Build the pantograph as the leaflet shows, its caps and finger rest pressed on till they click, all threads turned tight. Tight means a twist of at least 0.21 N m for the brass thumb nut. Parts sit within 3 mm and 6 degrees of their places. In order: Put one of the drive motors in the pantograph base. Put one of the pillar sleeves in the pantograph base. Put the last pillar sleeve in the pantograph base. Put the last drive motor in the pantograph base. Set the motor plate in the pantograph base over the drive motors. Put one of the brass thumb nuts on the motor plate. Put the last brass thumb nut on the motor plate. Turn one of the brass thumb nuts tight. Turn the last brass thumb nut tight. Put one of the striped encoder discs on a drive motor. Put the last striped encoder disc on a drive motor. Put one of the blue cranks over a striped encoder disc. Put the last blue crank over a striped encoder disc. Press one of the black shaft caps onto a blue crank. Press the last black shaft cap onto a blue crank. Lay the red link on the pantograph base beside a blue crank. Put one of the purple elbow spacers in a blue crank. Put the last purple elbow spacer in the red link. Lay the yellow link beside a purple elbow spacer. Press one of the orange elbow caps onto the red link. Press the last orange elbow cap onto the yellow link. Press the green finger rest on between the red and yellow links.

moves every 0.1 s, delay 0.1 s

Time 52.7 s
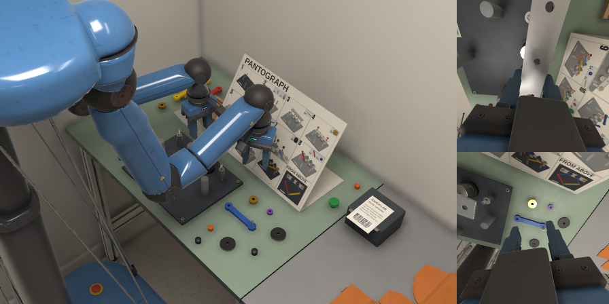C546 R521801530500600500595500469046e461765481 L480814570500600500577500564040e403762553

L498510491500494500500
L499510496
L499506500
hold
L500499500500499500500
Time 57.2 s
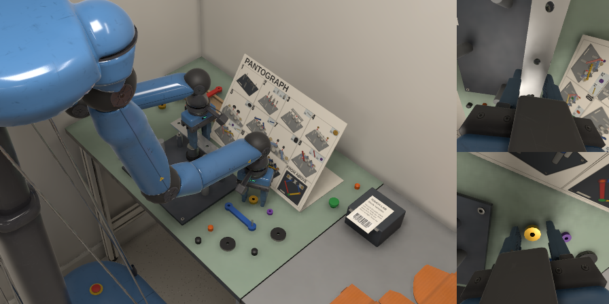C546 R521842530500600500595500469046e461765480 L480817568500600500574500567040e402762552

hold
L500503500
L500506500
L500506500
L500506500
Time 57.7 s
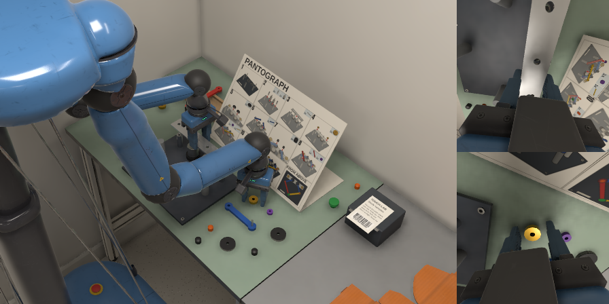C546 R521842530500600500595500469046e461765480 L480819568500600500574500567040e402762552

L500507500
L500507500
L500508500
L500509500
L500509500
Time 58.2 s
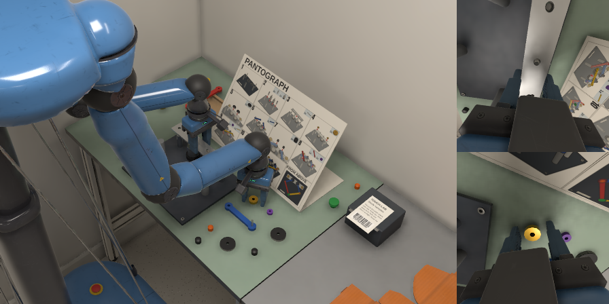C546 R521842530500600500595500469046e461765480 L481824568500600500574500567040e402762552

L500508500
L500506499
L500503499
L500501500
L501501501
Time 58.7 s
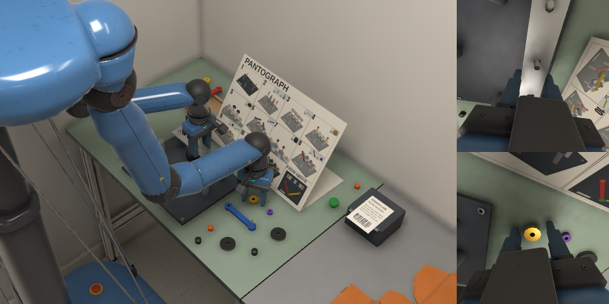C546 R521842530500600500595500469046e461765481 L481827568500600500574500567040e403762552

L500501501
hold
L499502501
hold
L498502500
hold
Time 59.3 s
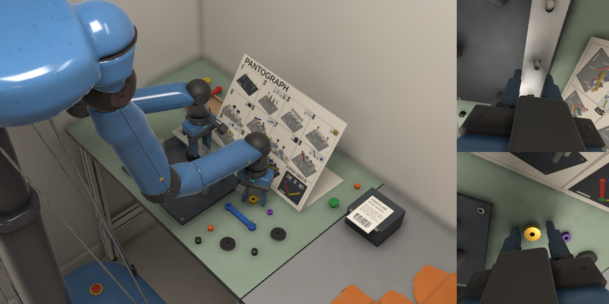C546 R521842530500600500595500469046e461765480 L481827568500600501575500567040e402762552

L499502499
hold
L501499499
L501500500
hold
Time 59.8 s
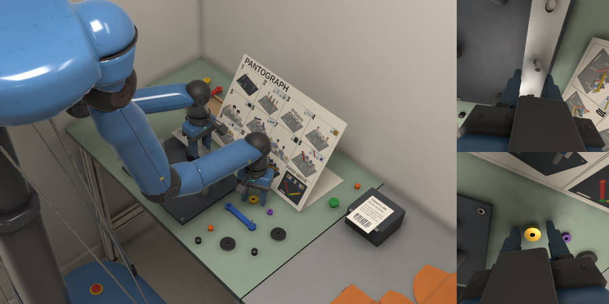C546 R521842530500600500595500469046e461765481 L480828568500600500574500567040e402762552

L500500500
L500501500
L500502500
hold
hold
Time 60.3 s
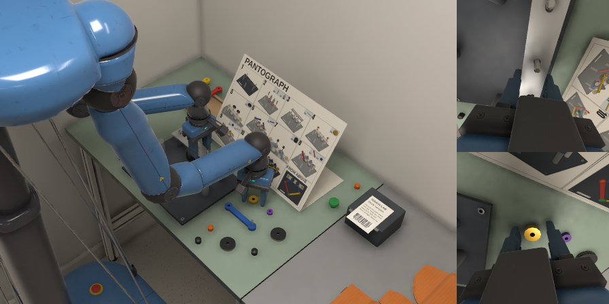C546 R521842530500600500595500469046e461765481 L481829568500600500575500567040e403762552

R500499500500500500460 L500500500500500500513
R500499500500500500460
R500500500500500500460
hold
R500500500500500500465
hold
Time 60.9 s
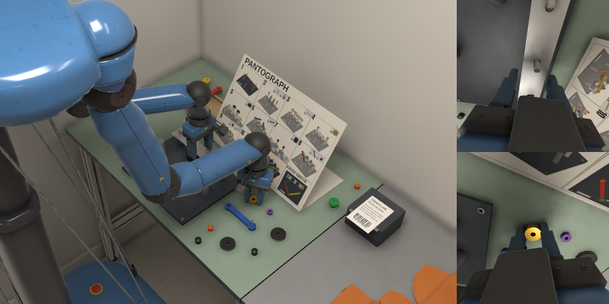C546 R521842530500600500595500469027e461765480 L481829568500600500575500567053e403762552

R499496500500499500500 L499497500
R498490501500497500500 L499490500
R494483505500490500500 L499480501500501500494
R488476510500480500500 L498467504500502500500
R482473514500472500500 L492468514500506500500
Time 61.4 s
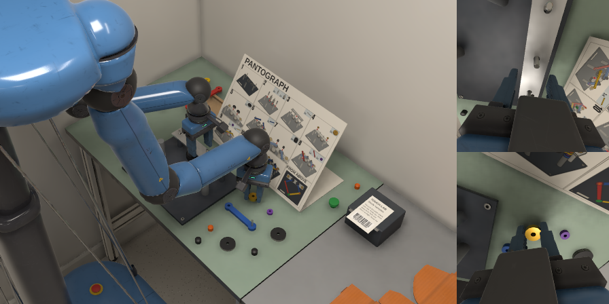C546 R519836532500600500598500480026e459765480 L480822568500600500575500566053e402762553

R479474516500467500500 L484482529500513500500
R478475517500465500500 L478495541500518500500
R478475517499465501500 L477503545500520500500
R478477517499465501500 L477508544500520501500
R480479517500466500500 L477510544500519501500
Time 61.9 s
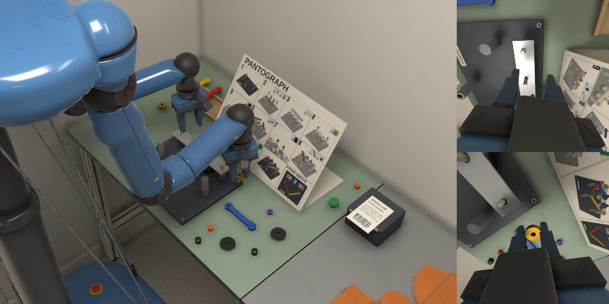C546 R507822541500600500590500543026e455766480 L470816587501600500591500541047e396763557

R482484514500470500500 L477511543500519500500
R486491510500477501500 L477512543501520500500
R490495508500483501500 L477513543501520500500
R492497507501486500500 L477513543501519500500
R493498506501488500500 L478513543501519500500
